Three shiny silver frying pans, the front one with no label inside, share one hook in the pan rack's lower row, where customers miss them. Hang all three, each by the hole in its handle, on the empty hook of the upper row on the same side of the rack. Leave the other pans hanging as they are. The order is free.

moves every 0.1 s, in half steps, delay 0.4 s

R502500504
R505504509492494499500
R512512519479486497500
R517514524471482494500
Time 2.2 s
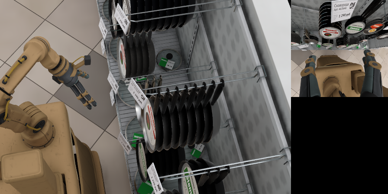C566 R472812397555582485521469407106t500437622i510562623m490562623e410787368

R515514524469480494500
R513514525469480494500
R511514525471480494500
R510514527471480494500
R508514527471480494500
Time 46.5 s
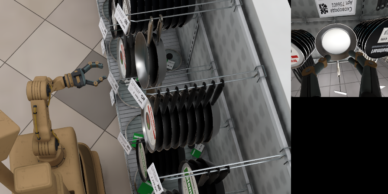C566 R471919463595499531469500595040t500472622i510527623m490527623e418873426

R502612502
R502598500
R502574500
R502544500
R500518500
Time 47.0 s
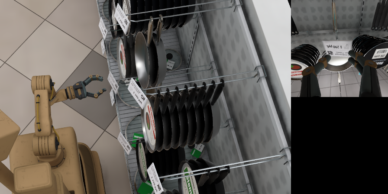C566 R470949463595499530470500595040t500472622i510527623m490527623e417900440

hold
hold
R502500502
hold
R502502500
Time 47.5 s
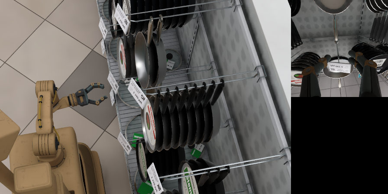C566 R470963463595500530470500595040t500472622i510527623m490527623e417910441

R500512500e500512500
R500528502e500528500
R500538502e500540500
R502540500e500540500
R502530500e500532500
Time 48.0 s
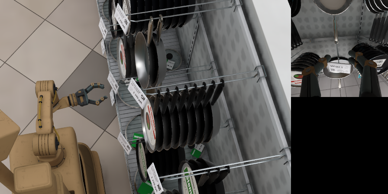C566 R470964463595500530470500595040t500472622i510527623m490527623e417911441

R500516500
R500504500
hold
hold
hold
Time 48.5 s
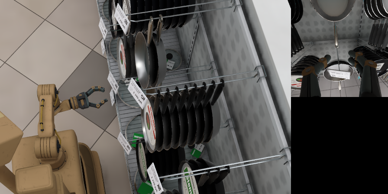C566 R470973463595500530470500595040t500472622i510527623m490527623e417920441

R519500506
R537500509
R562502514
R583502518
R595500518
R597500520
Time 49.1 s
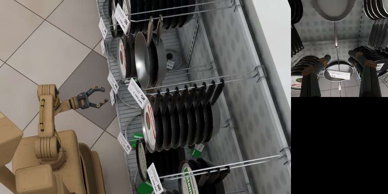C566 R473973464595500530470500595040t500472622i510527623m490527623e420920441

R598500522
R597502520
R597502520
R598500522
R596500522
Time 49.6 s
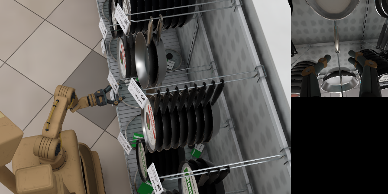C566 R496973469595500530470500595040t500472622i510527623m490527623e440922438

R589500519
R564500514
R539502509
R521502507
R511500505
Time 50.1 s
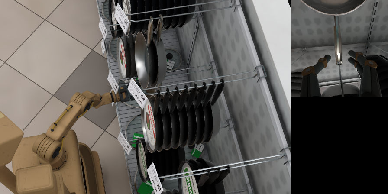C566 R522973474595500530470500595040t500472622i510527623m490527623e453930431

R506500501
hold
hold
hold
R506500503t500501500i500499500m500499500
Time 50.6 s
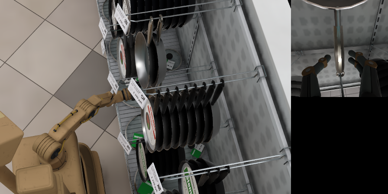C566 R531973476595500530470500595040t500472622i510527623m490527623e455934429

R513500504t500508498i500494499m500494499
R517500504t500502500i500498500m500498500
R515502504t500505500i500496500m500496500
R508502503t500516495i500487497m500487497
Rt500503500i500498500m500498500
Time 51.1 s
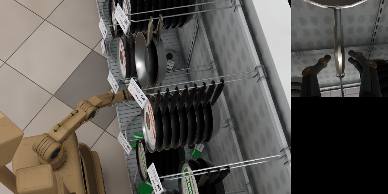C566 R532973476595500530470500595037t500474622i510526623m490526623e455936428

Rt500495501i500502501m500502501
R500500500t500500501i500499501m500499501
Rt500515495i500487497m500488497
Rt500528487i500478492m500478492
Rt500499501i500499500m500499500
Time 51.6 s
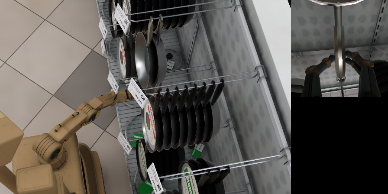C566 R535973477595500530470500595025t500481621i510520622m490521622e455939427

Rt500510496i500490497m500491497
Rt500521490i500481493m500482493
Rt500528484i500476490m500476490
R500492500m500477490
R500486500t500528484i500476489m500477490
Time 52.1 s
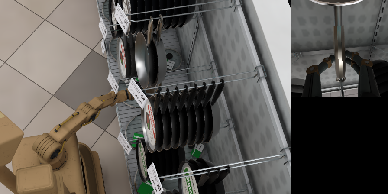C566 R535973477595500530470500595020t500483621i510518623m490518622e456939427

R500484502
hold
hold
R498494500
hold
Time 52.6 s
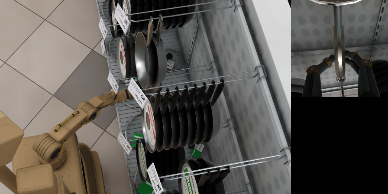C566 R535971477595501530470500595018t500484620i510517622m490517622e456936428

hold
R485498496
R469498492
R452496490
R438496488
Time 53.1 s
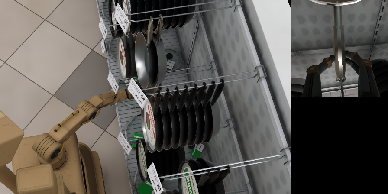C566 R535971477595500530470500595018t500484620i510517622m490517622e456935428

R417496484
R403498480
R396498479
R398498479
R407494480
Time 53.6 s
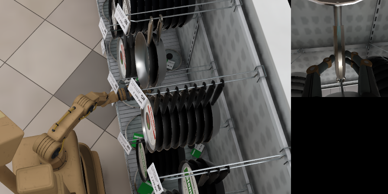C566 R520971474595501531469500595018t500484620i510517622m490517622e452925433

R417488480
R433482484
R450480490
R467490492
R479508495
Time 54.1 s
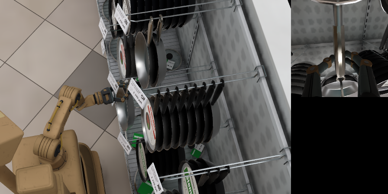C566 R494970468595501531469500595018t500484620i510517622m490517622e437918439

R488530498
R488544498
R477540495
R465526492
R457508491
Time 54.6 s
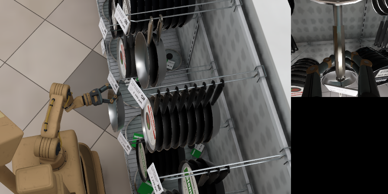C566 R485971466595500530470500595018t500484620i510517622m490517622e430918440

R452492490
R450466490
R455438492
R465412492
R477396495
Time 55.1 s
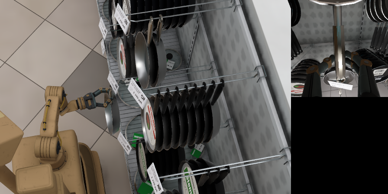C566 R475977464595500531469500595018t500484620i510517622m490517622e421923441

R486388498
R492388499
R498388498
R500388498
R500390500500500500500
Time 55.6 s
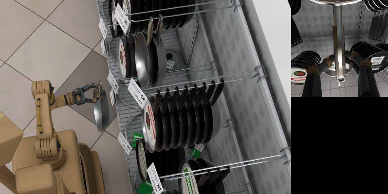C566 R466954463595501531469500595018t500484620i510517622m490517622e414900436

R500392500
R500392500500500502500
R498394500501500504500
R498394500501500504500
R500392500499500504500
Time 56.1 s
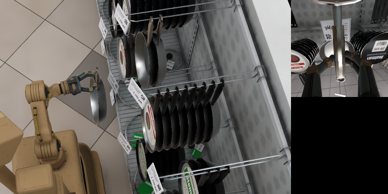C566 R465924462595502531469500595018t500484620i510517622m490517622e416876419

R500392500499500506500
R502392502499500506500
R508390503499500506500
R515388504499500506500
R523392505499500506500
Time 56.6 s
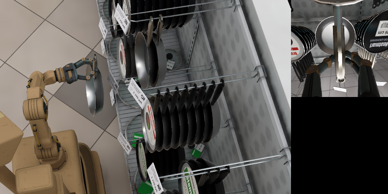C566 R465895462595509530469499595018t500484620i510517622m490517622e419866398

R531398508499500504500
R544412511500500502500
R552430512500500502500
R550448512
R544464511
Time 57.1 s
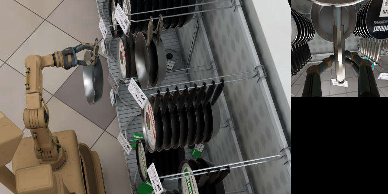C566 R470866463594516530470498595018t500484620i510517623m490517622e421865394

R537476507
R529484506
R517492504
hold
R500500500
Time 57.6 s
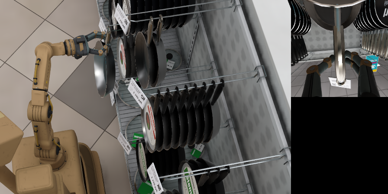C566 R482854466594518530470498595018t500484620i510517623m490517622e424866401

hold
hold
R508500501
R517500504
R523500505
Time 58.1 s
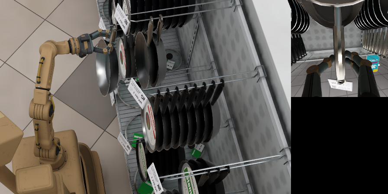C566 R484853466594517530470498595018t500484620i510517623m490517622e424867402

R527502505
R531498506
R533492508500498498500
R531482506501500496500
R525472503503500492500
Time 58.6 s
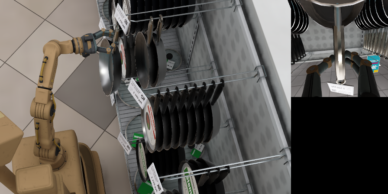C566 R489854467594517530470498595018t500484620i510517623m490517622e426867403

R517462504502500488500
R515458504502500486500
R519474506502500488500
R525494505501500492500
R531508506501500494500
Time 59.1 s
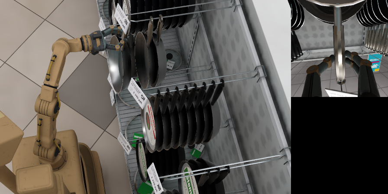C566 R496848469595511530470499595018t500484620i510517623m490517622e429870408

R535514508
R535514508501500496500
R533510506501500496500
R527504505501500496500
R521502503
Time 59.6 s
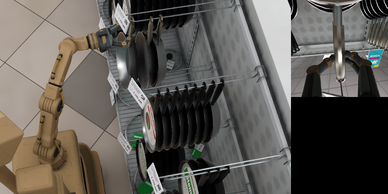C566 R504847470595504530470500595018t500484620i510517623m490517622e433872410

R512508502500500498500
R506512501
R500508500
hold
R500502500
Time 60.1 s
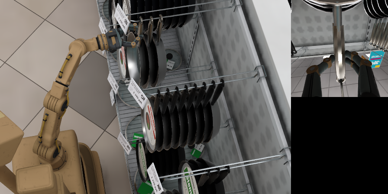C566 R511849472595500530470500595018t500484620i510517623m490517622e436873412

hold
hold
R500498502
hold
hold
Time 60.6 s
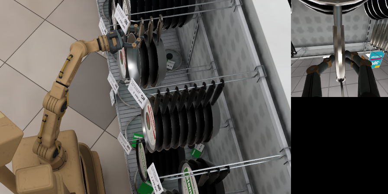C566 R511850471595500530470500595018t500484620i510517623m490517622e436873411

hold
hold
hold
hold
hold
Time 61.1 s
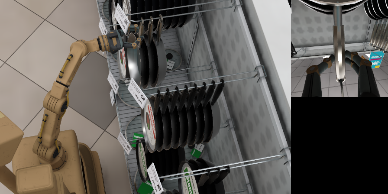C566 R511850472595500530470500595018t500484621i510517623m490517622e436873411

Rt500526485m500478491
R500500500t500514495i500488496m500489497
Rt500499500i500500501m500500501
Ri500501500m500501500
Rt500499500i500501500m500501500
Rt500499499i500502499m500502499
Rt500497500i500503500m500503500
Rt500491501i500508500m500507500
hold
Rm500505500
hold
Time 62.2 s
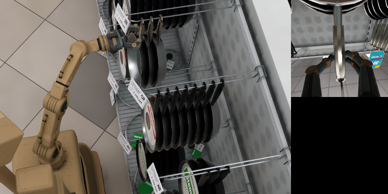C566 R511850472595500530470500595024t500481621i510519623m490520623e436873411

Rt500498500
Rm500501500
R490502499
R473504495
R448504490
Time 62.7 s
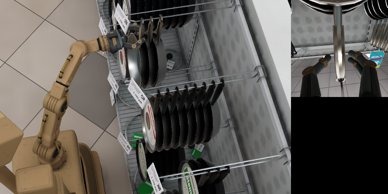C566 R511850471595500530470500595039t500473622i510527623m490526623e436873411

R424502486t500499500i500501500m500501500
R409500481t500494500i500507500m500507500
R405500480t500489500i500512500m500512500
R405500480
R407502482
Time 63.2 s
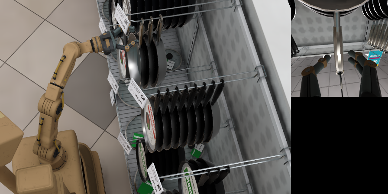C566 R500851469595500531469500595041t500472622i510527623m490527623e429868405

R424502486
R446500491
R469500496
hold
R500502502
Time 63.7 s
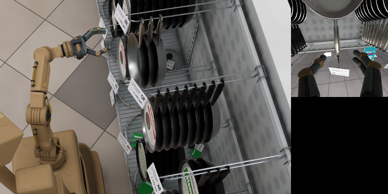C566 R475851464595500531469500595063t500461622i510538623m490538623e422865395

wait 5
R502502504
hold
R502500502
hold
hold
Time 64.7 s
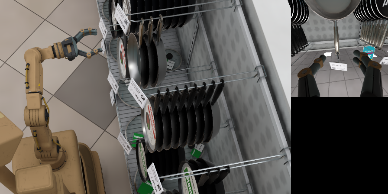C566 R471851463595500530470500595063t500461622i510539623m490539623e421865395

hold
hold
hold
hold
hold
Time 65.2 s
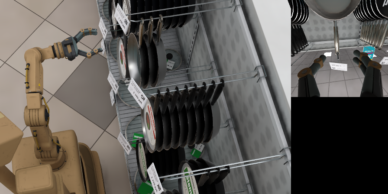C566 R471851463595500530470500595063t500461622i510539623m490539623e421865395

hold
hold
hold
hold
hold
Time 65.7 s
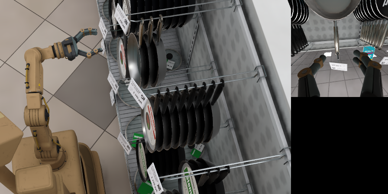C566 R471851463595500530470500595063t500461622i510539623m490539623e421865395

done
